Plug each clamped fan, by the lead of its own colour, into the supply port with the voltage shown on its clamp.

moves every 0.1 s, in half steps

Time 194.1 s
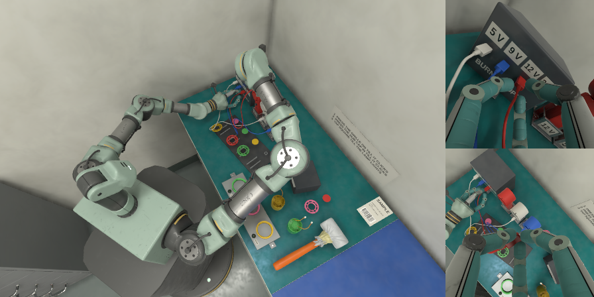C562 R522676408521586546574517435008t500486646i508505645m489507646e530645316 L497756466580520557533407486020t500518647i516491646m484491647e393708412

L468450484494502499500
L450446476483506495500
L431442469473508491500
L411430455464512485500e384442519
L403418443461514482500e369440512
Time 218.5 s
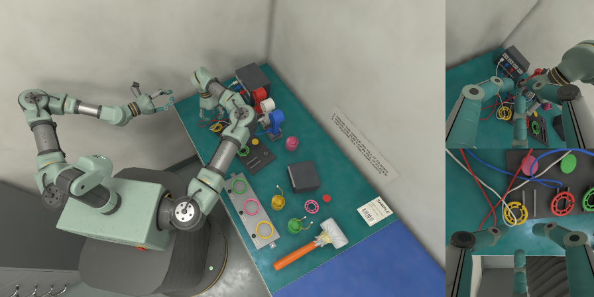C562 R468745424510599491503490401038t500474647i524514647m476514647e502681371 L420709429580519557530405490021t500518647i516491646m484491647e310667389

R483544491484538479500t500503500i498499500m502499500 L440476483
R485542491485534481500t500502499i498499499m502499499 L452480485
R489538492487528483500t500505499i494497498m506497498 L463484489
R492534490490520486500t500501500i499500500m501500500 L477490492
R498532489494514491500t500503499i497498499m504498499 Le493498495
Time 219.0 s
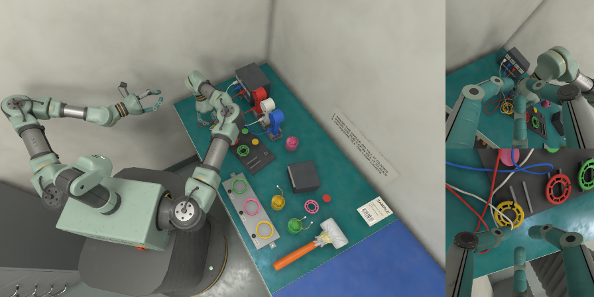C562 R465753422519596478480482404028t500478646i519511645m481511645e491685377 L411706427580519557530405490021t500518647i516491646m484491647e300666383

R502532488497508493500t500498501i501500501m499500501
R507532487498506498500t500501500i498499500m502499500
R507536487t500498501i501501501m499500501
R509536485t500502499i498499499m502498499
R509532487500500500500t500499501i501501501m499501501
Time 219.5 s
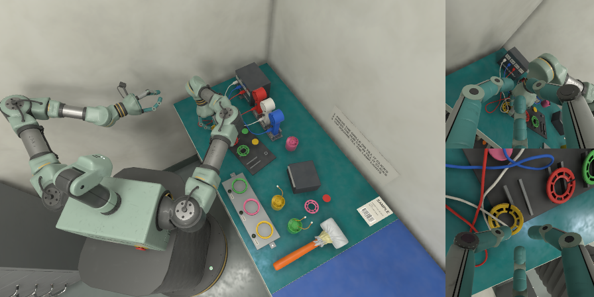C562 R466761420521594474474480406027t500478646i519511646m481511646e490690377 L410705427580519557530405490021t500518647i516491646m484491647e300665382

R508526489m499501501
R505516493
hold
hold
R501498496
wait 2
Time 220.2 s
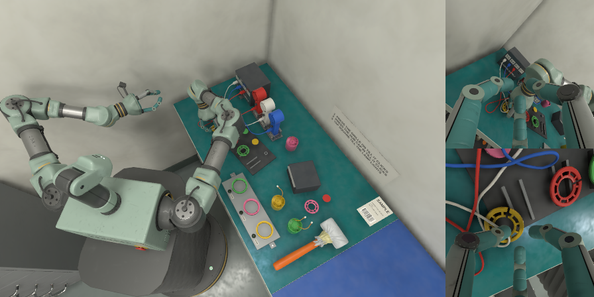C562 R467765419521594474474480406029t500477647i520512647m481511647e491692376 L410705427580519557530405490021t500518647i516491646m484491647e300665382

hold
hold
R503498496 L502496498
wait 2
R503500496
R505504495 L503498496
R505508493
R505510493
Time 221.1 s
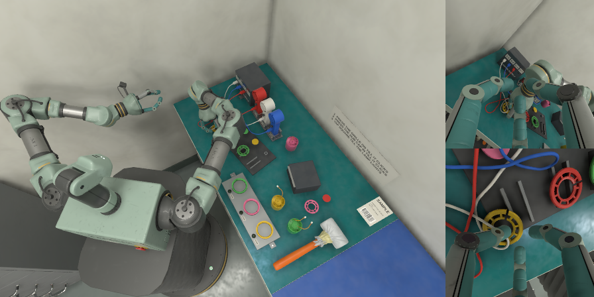C562 R467766419521594474474480406029t500477647i520512647m481511647e492693376 L410705427580519557530405490021t500518647i516491646m484491647e300665382

R505510493
R505510495
R503510494
R503510494
hold
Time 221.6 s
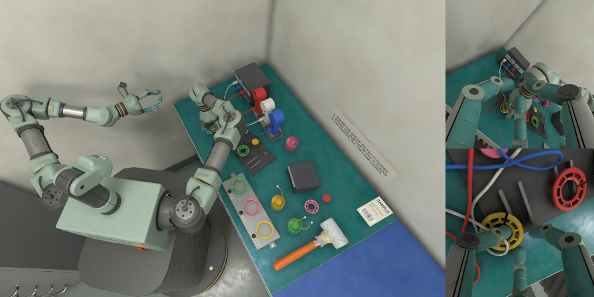C562 R468769418521594474474480405029t500478647i520512647m481511647e493694376 L410705427580519557530405490021t500518647i516491646m484491647e300665382

R501504494
R501498496t500499500
hold
hold
Rt500499500
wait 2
R501498496507498497500
R499500496513496496500t500503500i497498500m504498500
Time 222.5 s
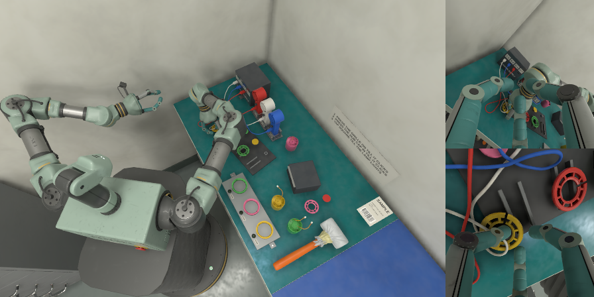C562 R468769418522595476474482405029t500477646i520512647m481511647e493694376 L410705427580519557530405490021t500518647i516491646m484491647e300665382

Rt500504500i496497500m505497500
R499500496t500504500i496497500
Rt500504500i496497500m505497500
Rt500504500i495497500m505497500
Rt500505500m505497500
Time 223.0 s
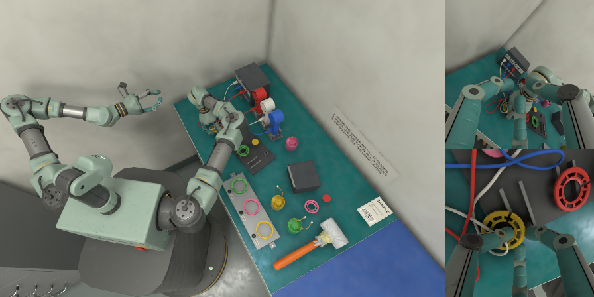C562 R468769418523595480475486404017t500482647i514508647m486508648e495694375 L410705427580519557530405490021t500518647i516491646m484491647e300665382

Rt500499500i495497500m500499499
Rt500504499i495498498m506496497
Rt500508497i491495495m510494495
Rt500508497
hold
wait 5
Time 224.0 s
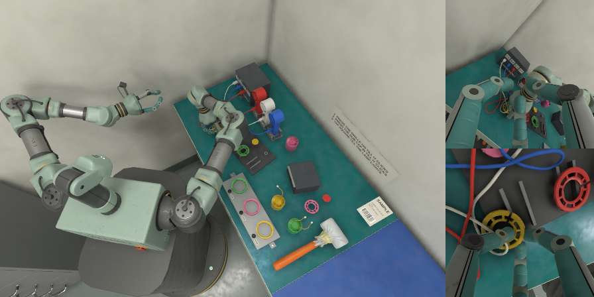C562 R468769418523595480475486404013t500483647i511507646m489507647e495694375 L410705427580519557530405490021t500518647i516491646m484491647e300665382

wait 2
R501492494
R504488491
R505482485502506498500
R508482479505510497500
R510480471505516497500
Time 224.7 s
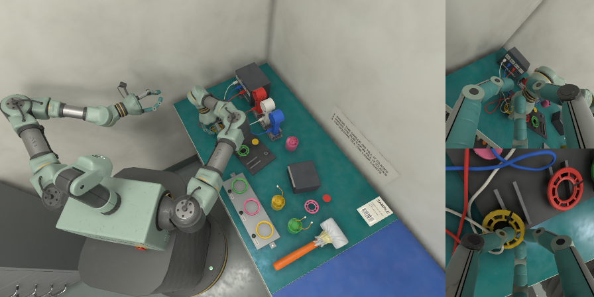C562 R468767416523595481473487405012t500483647i511507646m490507647e497693374 L410705427580519557530405490021t500518647i516491646m484491647e300665382

R512482468505520497500
R511482472507524497500
R511486476511530498500
R509488483516538501500
R510490490522546504500
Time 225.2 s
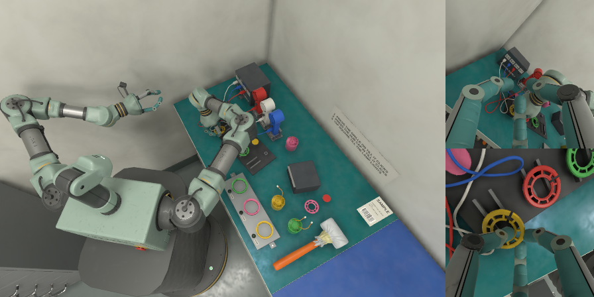C562 R470764411522596482456493410012t500483647i511507646m490507647e504692370 L410705427580519557530405490021t500518647i516491646m484491647e300665382

R509492498527554507500
R507494503529558508500
R507500507531558510500
R506504511528556511500
R505510515526548511500
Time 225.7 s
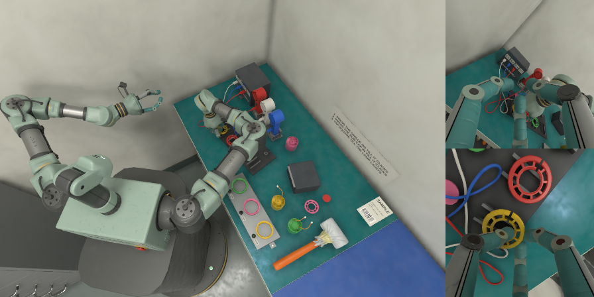C562 R471764412512599494428505431012t500483647i511507646m490507647e513698364 L410705427580519557530405490021t500518647i516491646m484491647e300665382

R503512517520538512500
R502510513513522509500
hold
hold
R500498498502502500500
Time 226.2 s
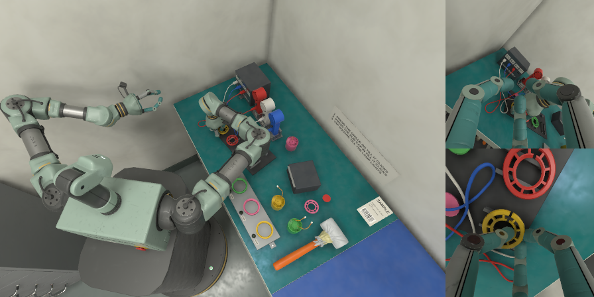C562 R472766415506600503415506448012t500483647i511507646m490507647e515702361 L411705427580519557530405490021t500518647i516491646m484491647e300665382

hold
hold
hold
R498498498
R498502498
R496504497
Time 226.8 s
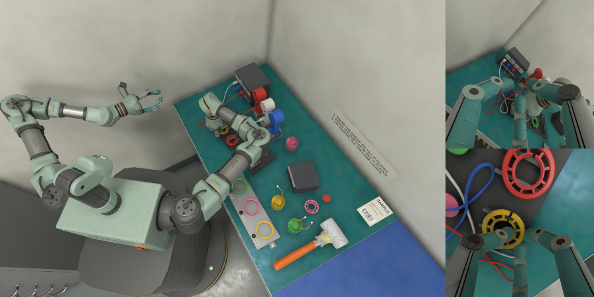C562 R472767415506600503415507449012t500483647i511507646m490507647e515702361 L410705427580519557530405490021t500518647i516491646m484491647e300665382

R498506498
R498506498
R500506498
R500504498
R500504498
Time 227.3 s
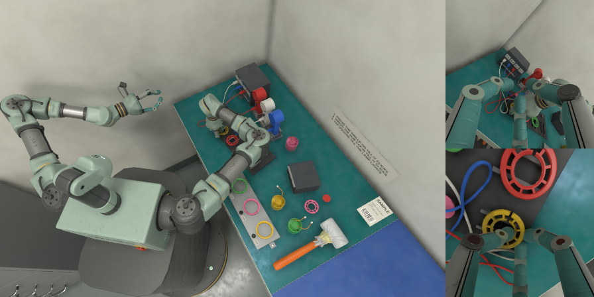C562 R472768415506600503415507449012t500483647i511507646m490507647e515703361 L410705427580519557530405490021t500518647i516491646m484491647e300665382

hold
R498504498
hold
R500504498
R500498498
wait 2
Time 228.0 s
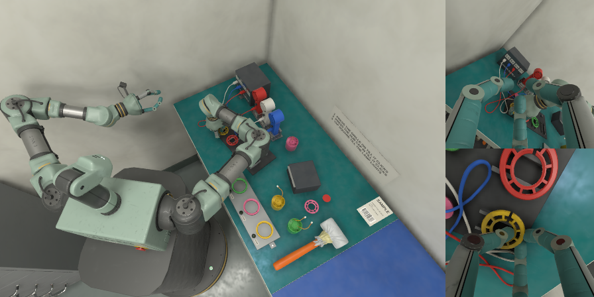C562 R472769415506600504415507449012t500483647i511507646m490507647e515704361 L410705427580519557530405490021t500518647i516491646m484491647e300665382

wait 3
Rt500506497i495496497m506495496
Rt500503499i498498499m503498499
R500496498500498500500t500499500i501500500m499500500
Rt500498500i501501500m498501500
Rt500497500i502501500m497501500
R500498498t500496500i503502500m497502500
Rt500494500i507504500m492504500
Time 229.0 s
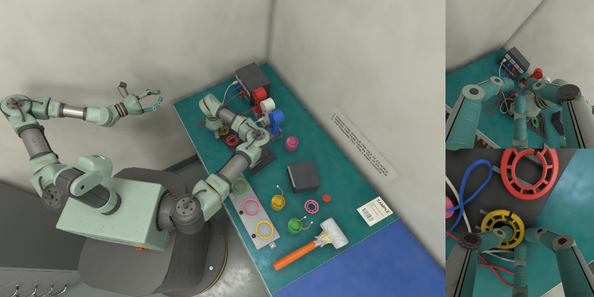C562 R472769415506600503415507448019t500479647i513509646m487509647e515704361 L410705427580519557530405490021t500518647i516491646m484491647e300665382

R500496498t500497500i507503500
R498490498
R498482498m497501500
R498474498
R500470498i501500500
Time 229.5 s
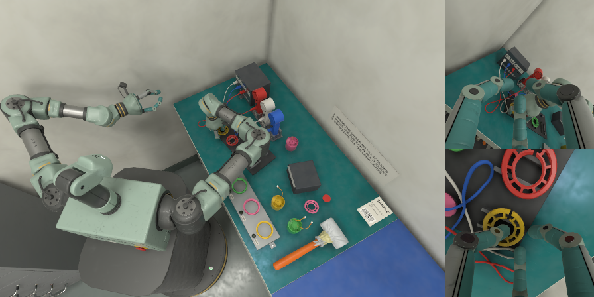C562 R471768415506600503415507448031t500476647i520512646m480512647e515702361 L410705427580519557530405490021t500518647i516491646m484491647e300665382

R500468498
R500462498
R500446498
R500428498
R500402498
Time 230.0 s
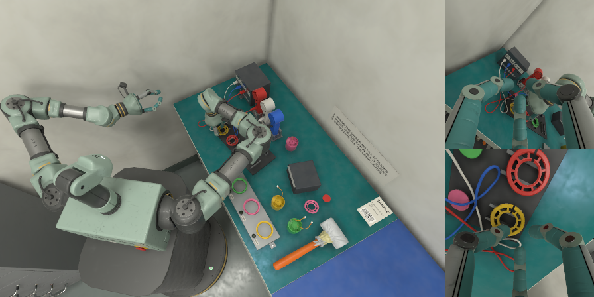C562 R472758416506600504415507448031t500476647i520512646m480512647e516697361 L411705427580519557530405490021t500518647i516491646m484491647e300665382

R500386498
R500382498
R498390498
R498408498
R498430498
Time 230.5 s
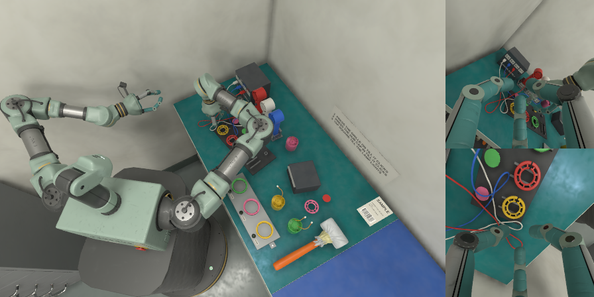C562 R471737415506600504415507448031t500476647i520512646m480512647e516683362 L410705427580519557530405490021t500518647i516491646m484491647e300665382

R500456498
hold
hold
hold
hold
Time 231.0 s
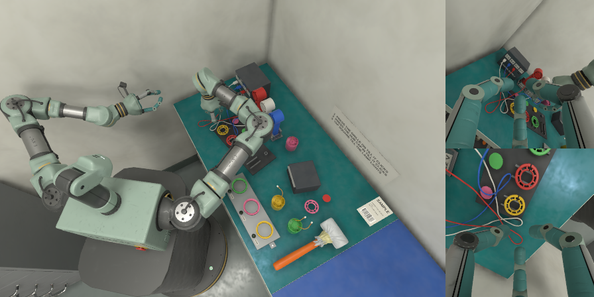C562 R471731416506600503415506448031t500476647i520512646m480512647e515680362 L410706427580519557530405490021t500518647i516491646m484491647e300665382

hold
hold
hold
hold
hold
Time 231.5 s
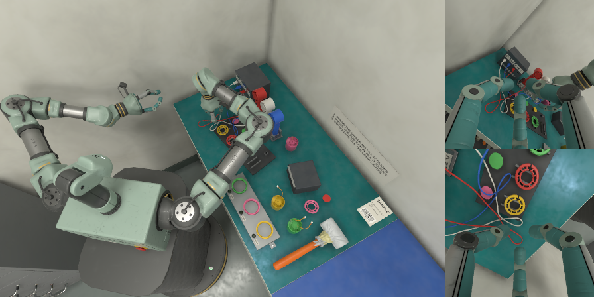C562 R471731416506600503415507448031t500476647i520512646m480512647e515680362 L410705427580519557530405490021t500518647i516491646m484491647e300665382

done
